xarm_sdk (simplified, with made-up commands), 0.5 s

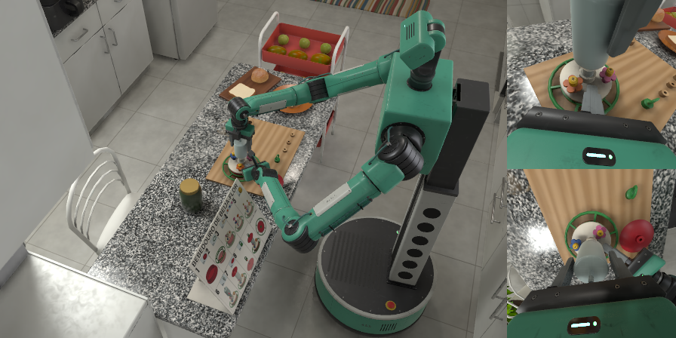R 674 -2 155, 0 -1 -100, -99 15 -1, 66. L 637 23 62, 55 -63 -55, -75 -66 0, 0. Base. Camera 212 1365 1647, 19 -63 -75, -96 -27 -1
right.set_servo_cartesian([673.6, -1.5, 155.2, -179.7, -0.3, -98.9])
right.set_gripper_position(513)
left.set_servo_cartesian([636.6, 22.6, 61.9, 179.8, -56.6, -48.8])
left.set_gripper_position(0)
base.move(0.0, 0.0, 0.0)

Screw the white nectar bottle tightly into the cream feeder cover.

right.set_servo_cartesian([674.6, -1.9, 152.8, -180.2, -0.4, -32.0])
left.set_servo_cartesian([635.3, 24.3, 46.3, 179.5, -54.6, -48.4])
left.set_gripper_position(3)
base.move(0.0, 0.1, 0.0)
